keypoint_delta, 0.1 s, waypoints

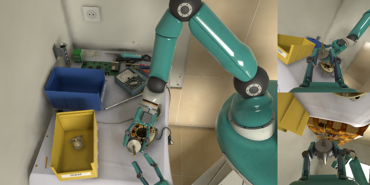R -24 828 477, -36 60 -72, 92 33 -20, 50. L 5 792 395, -52 -22 82, 82 -39 42, 34. Camera 973, -1 75 66, 100 1 0

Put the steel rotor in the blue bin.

R467481552496528537475514522 L510492483501502501501502501
